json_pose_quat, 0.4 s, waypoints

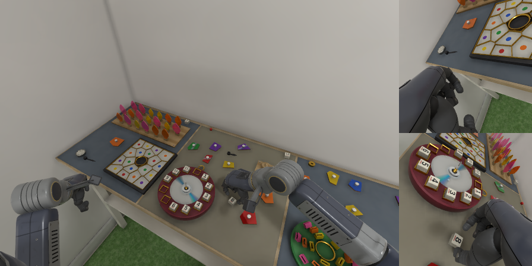R 463 -69 820, -1 1 -100, 58 81 0, 19, tips 15 23 124, 15 71 125, 7 43 74, -10 40 66, -21 39 60. L 384 413 839, 0 0 -100, -86 -50 0, 25, tips 16 -19 106, 16 -75 107, 6 -44 74, -10 -40 66, -21 -39 60. Base. Camera 116 -13 1412, 74 12 -66, 14 -99 -2
{"right": {"position": [0.463, -0.069, 0.820], "rotation": [0.005, -0.305, -0.952, -0.002], "gripper": 0.019, "thumb": [0.015, 0.023, 0.124], "index": [0.015, 0.071, 0.125], "middle": [0.007, 0.043, 0.074], "ring": [-0.010, 0.040, 0.066], "little": [-0.021, 0.039, 0.060]}, "left": {"position": [0.384, 0.413, 0.839], "rotation": [0.001, 0.867, -0.499, 0.000], "gripper": 0.025, "thumb": [0.016, -0.019, 0.106], "index": [0.016, -0.075, 0.107], "middle": [0.006, -0.044, 0.074], "ring": [-0.010, -0.040, 0.066], "little": [-0.021, -0.039, 0.060]}, "base": [0.000, 0.000, 0.000]}

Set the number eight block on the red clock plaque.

{"right": {"position": [0.463, -0.069, 0.802], "rotation": [0.003, -0.314, -0.949, -0.001], "gripper": 0.011, "thumb": [0.015, 0.030, 0.124], "index": [0.015, 0.063, 0.125], "ring": [-0.010, 0.040, 0.065]}, "left": {"thumb": [0.016, -0.018, 0.107], "middle": [0.006, -0.044, 0.075], "ring": [-0.010, -0.040, 0.067]}}
